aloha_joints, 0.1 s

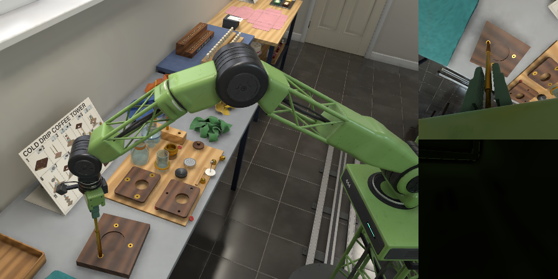R joints -4 58 72 0 50 158, 1051 62 253, 0 0 -100, 43 -90 0, 17. Torso joints 816. Base. Camera 841 824 1189, -12 -77 -63, -99 7 10
[-0.063, 1.021, 1.255, 0.000, 0.866, 2.755, 0.17, 0.816, 0.000, 0.000, 0.000]

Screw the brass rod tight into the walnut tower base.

[-0.063, 1.021, 1.255, -0.001, 0.866, 2.398, 0.17, 0.816, 0.000, 0.000, 0.000]
